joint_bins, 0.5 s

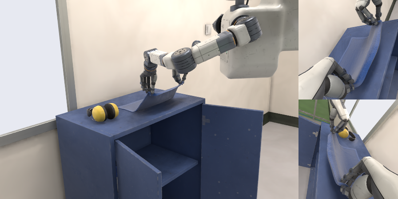R joints -46 29 47 131 72 -67 -22, 259 -323 1032, 3 14 -99, 98 21 6, 2, tips 17 30 124, 25 46 124, 5 48 126, -13 47 122, -28 48 110. L joints 66 8 -82 77 76 -53 -16, 422 -140 1031, -2 -1 -100, -16 99 0, 0, tips 14 -37 125, 20 -50 126, 4 -50 126, -12 -47 122, -28 -48 110. Torso joints 743. Camera 473 1379 1435, -2 -96 -28, -100 3 -3

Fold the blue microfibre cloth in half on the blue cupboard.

132 162 180 141 179 86 155 0 128 128 128 128 128 128 128 128 128 128 128 128 128 128 128 162 136 141 157 145 92 160 0 128 128 128 128 128 128 128 128 128 128 128 128 128 128 128 127
